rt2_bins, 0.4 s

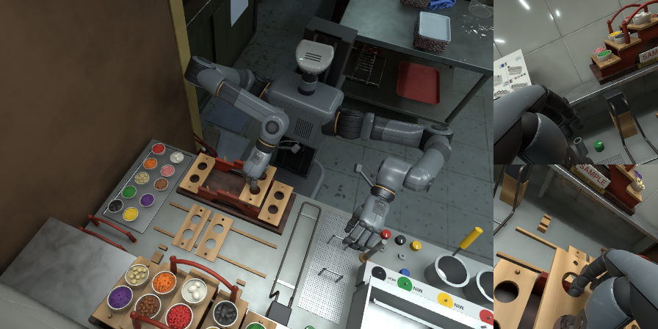R 486 13 940, 0 2 -100, 99 -17 -1, 9, tips 17 28 123, 25 63 124, 6 44 68, -13 41 60. L 551 346 1021, 44 -19 -88, -89 -21 -41, 36, tips 17 -20 124, 26 -73 125, 6 -73 125, -15 -73 121. Base. Camera 980 220 1869, -49 -25 -84, -49 87 3

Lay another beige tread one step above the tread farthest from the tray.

0 128 128 126 128 128 128 255 128 128 128 128 128 128 128 128 128 128 128 128 128 128 128 128 128 128 159 128 128 128 128 128 128 128 128 128 128 128 128 128 128 128
